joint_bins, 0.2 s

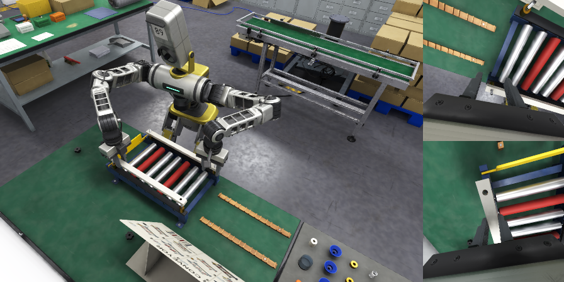R joints 109 2 -104 54 -66 89 148, 533 6 161, 1 4 -100, -99 14 0, 21. L joints 137 64 -126 99 -70 95 30, 416 356 187, 0 0 -100, 0 -100 0, 48. Torso joints 292. Base. Camera 1010 601 997, -65 -27 -71, -43 90 5

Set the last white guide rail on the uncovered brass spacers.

127 129 127 129 127 126 129 0 128 128 128 128 128 128 128 112 128 128 128 128
